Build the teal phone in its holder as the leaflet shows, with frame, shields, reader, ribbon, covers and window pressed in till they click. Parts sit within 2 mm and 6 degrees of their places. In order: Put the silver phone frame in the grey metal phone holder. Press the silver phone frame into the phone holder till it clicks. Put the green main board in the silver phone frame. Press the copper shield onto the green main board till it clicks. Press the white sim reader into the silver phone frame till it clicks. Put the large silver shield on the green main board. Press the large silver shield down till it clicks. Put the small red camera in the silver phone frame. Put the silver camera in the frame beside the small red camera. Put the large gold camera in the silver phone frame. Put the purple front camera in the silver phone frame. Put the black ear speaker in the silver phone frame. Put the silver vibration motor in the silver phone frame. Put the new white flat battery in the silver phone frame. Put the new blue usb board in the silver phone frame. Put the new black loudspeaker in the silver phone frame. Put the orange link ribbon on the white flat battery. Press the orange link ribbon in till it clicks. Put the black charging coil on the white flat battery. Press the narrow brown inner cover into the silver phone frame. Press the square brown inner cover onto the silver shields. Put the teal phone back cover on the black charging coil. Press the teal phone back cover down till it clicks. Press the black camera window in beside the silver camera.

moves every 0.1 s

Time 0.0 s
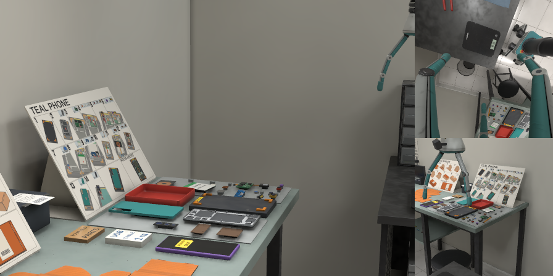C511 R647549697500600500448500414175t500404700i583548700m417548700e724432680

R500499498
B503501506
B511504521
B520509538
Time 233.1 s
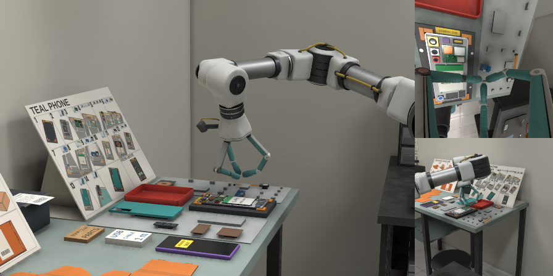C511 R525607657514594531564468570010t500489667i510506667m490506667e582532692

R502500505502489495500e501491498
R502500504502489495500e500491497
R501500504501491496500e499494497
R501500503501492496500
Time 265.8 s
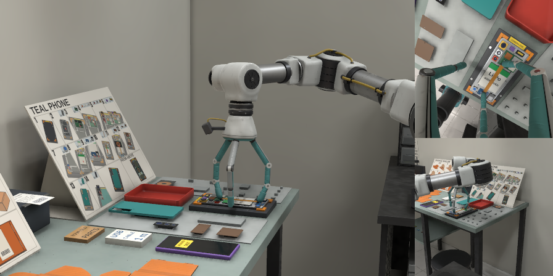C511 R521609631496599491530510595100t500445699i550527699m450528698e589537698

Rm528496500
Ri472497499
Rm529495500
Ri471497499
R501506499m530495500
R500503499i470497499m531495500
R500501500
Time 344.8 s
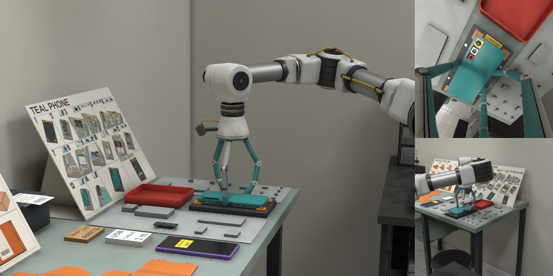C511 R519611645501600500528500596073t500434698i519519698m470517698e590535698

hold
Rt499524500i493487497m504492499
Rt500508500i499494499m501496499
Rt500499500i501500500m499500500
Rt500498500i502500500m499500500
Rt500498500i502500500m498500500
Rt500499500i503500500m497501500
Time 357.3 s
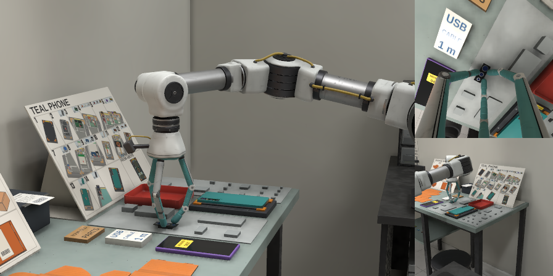C511 R480612600500600500532500595019t500482700i513508700m488508700e550536656

Rt500507499i495497498m505497498
Rt500509498i492495497m507495497
hold
Rt500507498
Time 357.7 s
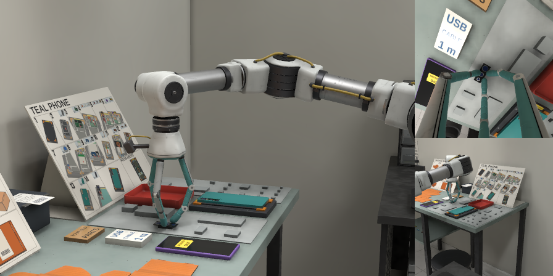C511 R480612600500600500532500595014t500485699i510508699m489508699e550536656

hold
Rm506495498
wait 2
R501496499
R501492499
R502486500
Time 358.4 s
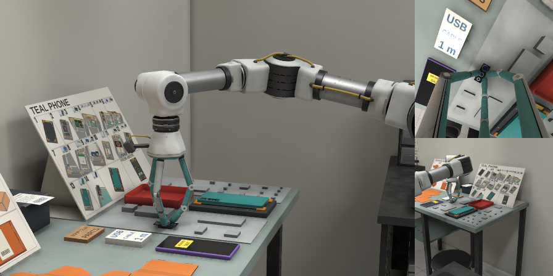C511 R480612600500600500532500595013t500485699i509508699m491508699e550536656

R504482504
R510484514
R516487525499500501500
R523491538497500501500e524495544
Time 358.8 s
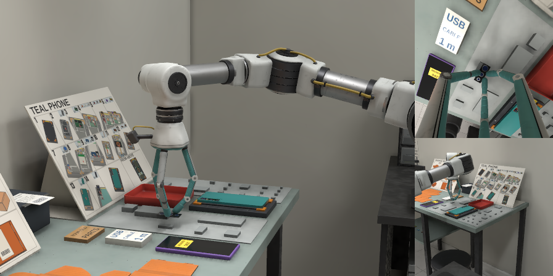C511 R482607603500600500532500595013t500485699i509508699m491508699e553533660

R529494548496500501500
R534496556496500500500
R537498559496500500500
R536497558496500500500
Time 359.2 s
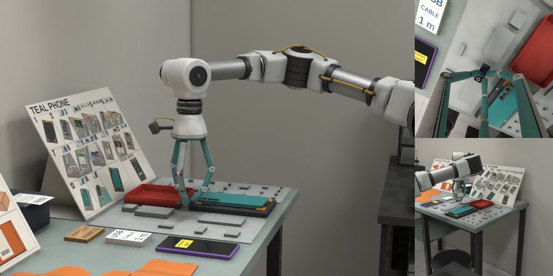C511 R493606620498600495532505595013t500485699i509508699m491508699e566533678

R534497553497500501500
R528498544497500500500
R522500534498500500500
R514502521
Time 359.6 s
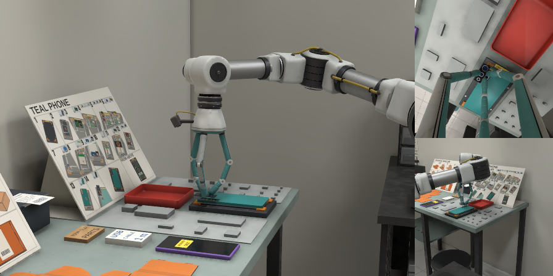C511 R503605635497600491532509594013t500485699i509508699m491508699e580535691

R508502510
R503502502
hold
R501501499
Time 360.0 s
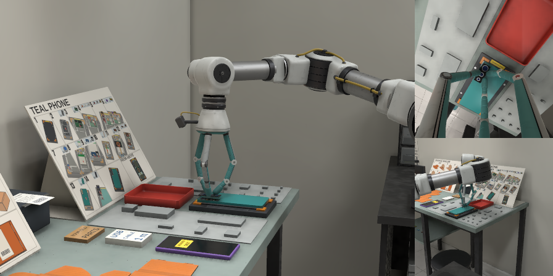C511 R505606638497600491532510594013t500485699i509508699m491508699e582536693

hold
hold
hold
R500499499500500499500
R500500499499500497500
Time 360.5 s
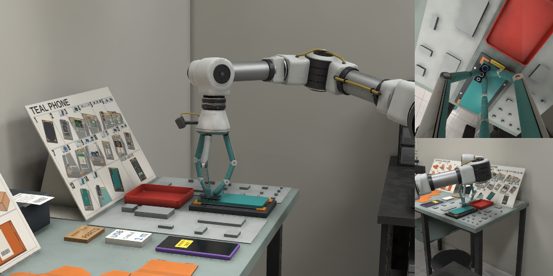C511 R505607638497600491532509594013t500485699i509508699m491508699e582536693

R499501499
R499503500499500497500
R500503500
R501503499
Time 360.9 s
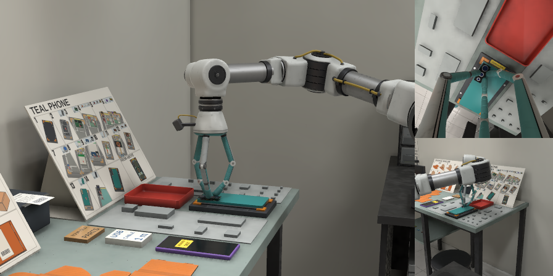C511 R505608638501599490532510594013t500485699i509508699m491508699e581537693

R501502499e499499499
R500502499
R500503499
R501507499
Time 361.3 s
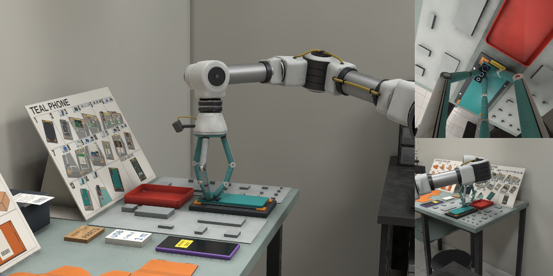C511 R505608638501599490532510594013t500485699i509508699m491508699e581537692

R501510499
R501512499
R501514499
R501515499
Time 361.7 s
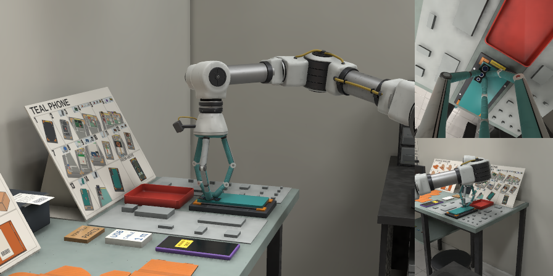C511 R505609638500599489532510594013t500485699i509508698m491507698e581537693

hold
hold
hold
R501515499
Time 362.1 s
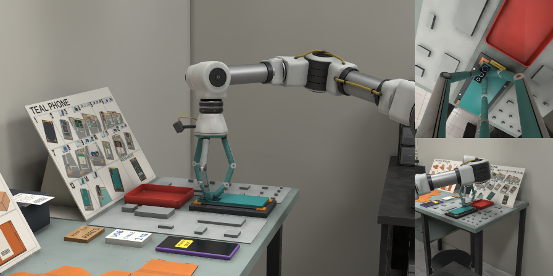C511 R505609638500599490532510594013t500485699i509508697m491507697e581537692

R501516499
R501518499
hold
hold
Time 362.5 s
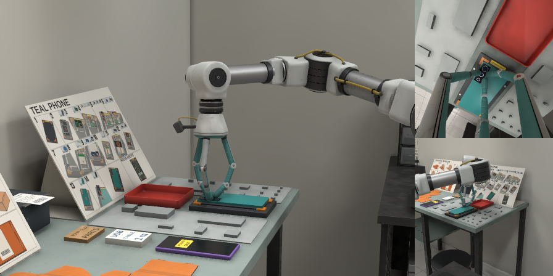C511 R505609638500599490532510594013t500485699i509508697m491508697e580537692

hold
R501510499
R501504499
R501501499
R501499499m504495499
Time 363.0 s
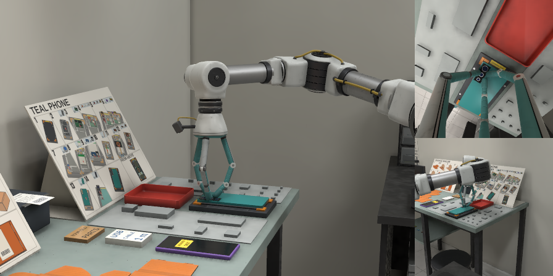C511 R505609638501600490532509594013t500485699i509508698m491507698e580537692

Rt500505499i499497500m501497500
Rt500501500i503499501m497499501
Rt500498500i506501502m494501501
Ri507501502m493501501
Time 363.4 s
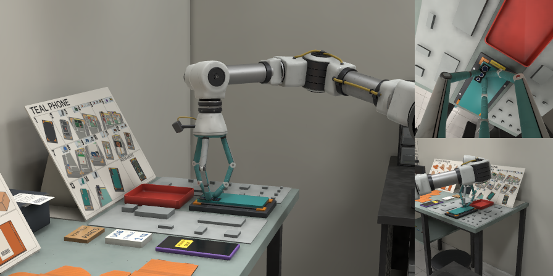C511 R505609638501599490532509594013t500484700i509508698m491507698e580537692

Rt500498500i508501502m492502501
Ri509502502m494501501
R500497499i510502502m495501501
R500493499t500497500i513503502m494503501
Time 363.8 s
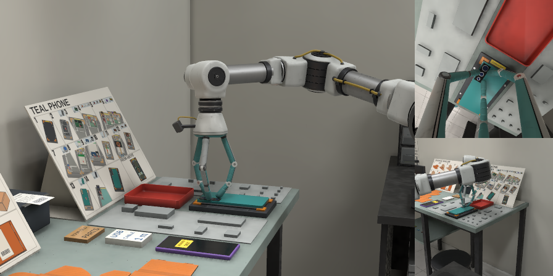C511 R505608638501599490532509594023t500483699i515509699m483509699e581537692

R501487499t500492500i518506502m491505501
R504483498t500487500i515508500m490507500
R508479496501500500500t500484500i511508500m488508500
R513477495502500500500t500483500i509507499m487508499
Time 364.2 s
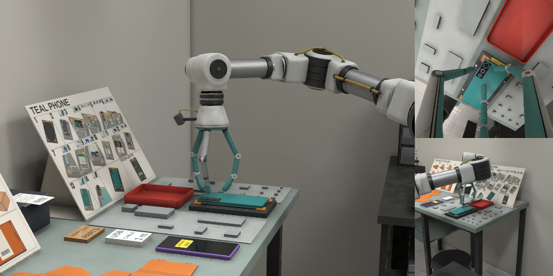C511 R506603638501599490532509594057t500466700i532518700m471517700e581535692

R518475493503500500500t500487500i507506500m489506500
R523473492503500500500
R527472491504500500500
R529470490504500501500e512482503
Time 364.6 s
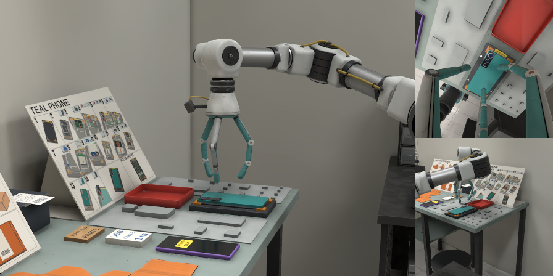C511 R513595636500600494532506594075t500456700i538522700m462522700e584531693

R530470490504500500500e511480501
R529470490504500500500e510483501
R527472490504500500500e508485500
R524476491e509488501
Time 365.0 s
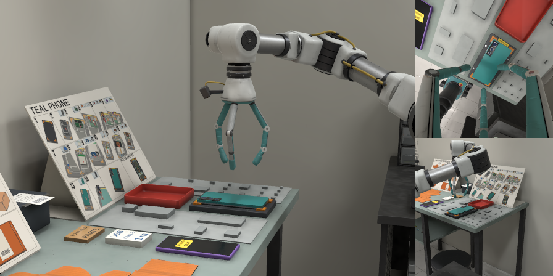C511 R522585633500600498532502595075t500456700i538522700m462522700e587524693

R519481493502500500500e507490500
R514486495502500500500e505494501
R508492497
hold
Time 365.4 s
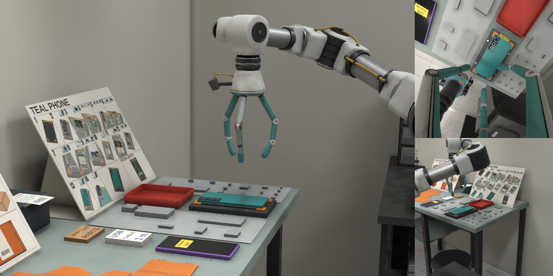C511 R526581631499600500532500595075t500456700i538522700m462522700e589521693

hold
hold
hold
hold
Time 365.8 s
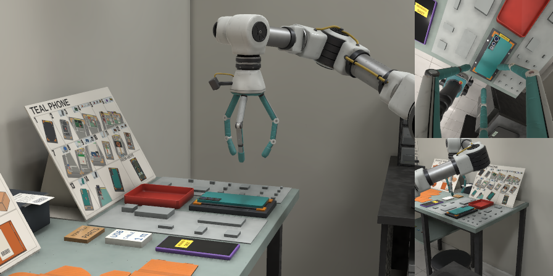C511 R527581631500600500532500595075t500456700i538522700m462522700e589521693

hold
hold
hold
hold
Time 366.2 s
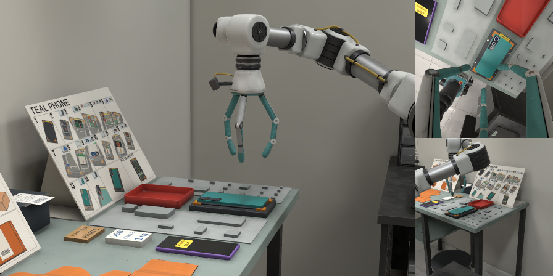C511 R527581631500600500532500595075t500456700i538522700m462522700e589521693

done
